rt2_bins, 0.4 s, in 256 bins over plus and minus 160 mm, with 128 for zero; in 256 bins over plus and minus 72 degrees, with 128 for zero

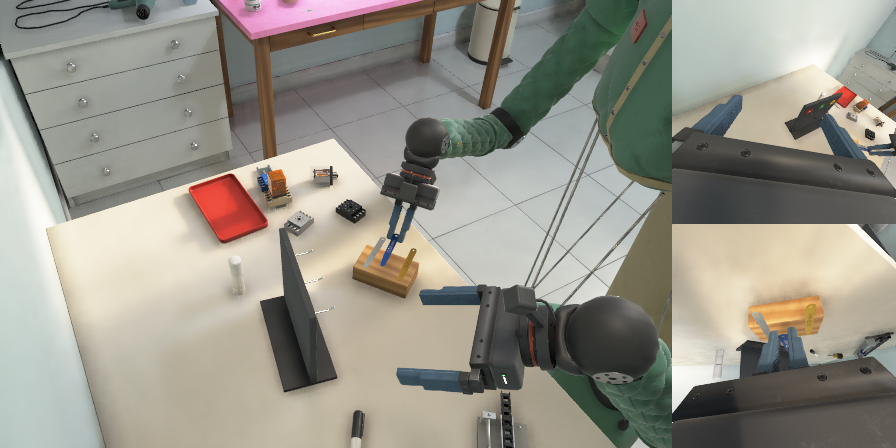R 564 176 77, 22 58 -78, -96 29 -5, 13. L 546 625 359, 90 -20 -39, -21 -98 0, 110. Camera 613 1042 939, 7 -71 -70, -99 -11 2

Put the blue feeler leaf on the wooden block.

0 126 126 118 129 131 125 235 128 128 128 128 128 128 0
